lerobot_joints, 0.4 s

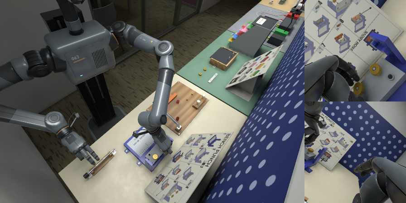R joints -18 88 -23 136 -27 -36 102, 479 -244 140, 49 7 -87, 86 13 50, 96, tips 17 -13 122, 29 106 123, 6 107 125, -13 40 67. L joints 86 38 -93 74 -122 61 -113, 655 67 65, -1 19 -98, -100 -4 0, 34, tips 16 -22 124, 26 -72 125, 6 -72 124, -13 -40 67. Torso joints 673. Base. Camera 821 -183 874, -44 40 -80, 64 77 4
{"right_j1.pos": -17.8, "right_j2.pos": 87.9, "right_j3.pos": -23.4, "right_j4.pos": 136.0, "right_j5.pos": -27.5, "right_j6.pos": -36.0, "right_j7.pos": 102.4, "right_grip.pos": 100, "right_thumb_x.pos": 16.8, "right_thumb_y.pos": -13.0, "right_thumb_z.pos": 121.8, "right_index_x.pos": 29.1, "right_index_y.pos": 106.0, "right_index_z.pos": 123.5, "right_middle_x.pos": 5.6, "right_middle_y.pos": 107.0, "right_middle_z.pos": 124.6, "right_ring_x.pos": -13.1, "right_ring_y.pos": 40.0, "right_ring_z.pos": 66.9, "left_j1.pos": 85.8, "left_j2.pos": 37.7, "left_j3.pos": -93.5, "left_j4.pos": 73.7, "left_j5.pos": -122.3, "left_j6.pos": 61.0, "left_j7.pos": -112.7, "left_grip.pos": 35, "left_thumb_x.pos": 15.6, "left_thumb_y.pos": -21.6, "left_thumb_z.pos": 123.9, "left_index_x.pos": 25.8, "left_index_y.pos": -71.5, "left_index_z.pos": 124.7, "left_middle_x.pos": 5.6, "left_middle_y.pos": -71.8, "left_middle_z.pos": 124.4, "left_ring_x.pos": -13.1, "left_ring_y.pos": -40.1, "left_ring_z.pos": 66.7, "t1.pos": 673.2, "forward.pos": 0.0, "left.pos": 0.0, "turn_left.pos": 0.0}

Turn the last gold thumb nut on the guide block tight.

{"right_j1.pos": -17.9, "right_j2.pos": 87.9, "right_j3.pos": -23.3, "right_j4.pos": 136.1, "right_j5.pos": -27.5, "right_j6.pos": -36.1, "right_j7.pos": 102.4, "right_grip.pos": 100, "right_thumb_x.pos": 16.8, "right_thumb_y.pos": -12.7, "right_thumb_z.pos": 121.9, "right_index_x.pos": 29.1, "right_index_y.pos": 105.9, "right_index_z.pos": 123.5, "right_middle_x.pos": 5.6, "right_middle_y.pos": 107.0, "right_middle_z.pos": 124.6, "right_ring_x.pos": -13.0, "right_ring_y.pos": 40.1, "right_ring_z.pos": 67.2, "left_j1.pos": 86.0, "left_j2.pos": 27.3, "left_j3.pos": -92.1, "left_j4.pos": 60.7, "left_j5.pos": -119.9, "left_j6.pos": 77.7, "left_j7.pos": -95.0, "left_grip.pos": 34, "left_thumb_x.pos": 17.1, "left_thumb_y.pos": -22.1, "left_thumb_z.pos": 124.0, "left_index_x.pos": 25.7, "left_index_y.pos": -72.1, "left_index_z.pos": 124.9, "left_middle_x.pos": 5.6, "left_middle_y.pos": -72.1, "left_middle_z.pos": 124.5, "left_ring_x.pos": -13.1, "left_ring_y.pos": -40.1, "left_ring_z.pos": 66.8, "t1.pos": 673.1, "forward.pos": 0.0, "left.pos": 0.0, "turn_left.pos": 0.0}
